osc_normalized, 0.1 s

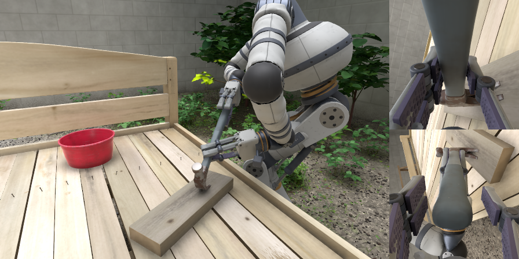R 195 205 221, 3 91 -41, -2 -41 -91, 66. L 205 379 142, 89 41 -21, -3 -40 -92, 26. Camera 14 1058 470, 31 -89 -33, -95 -32 -1

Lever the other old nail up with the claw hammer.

[0.004, 0.004, -0.003, 0.000, 0.000, 0.000, -0.10, 0.000, 0.000, 0.000, 0.000, 0.000, 0.000, 1.00]
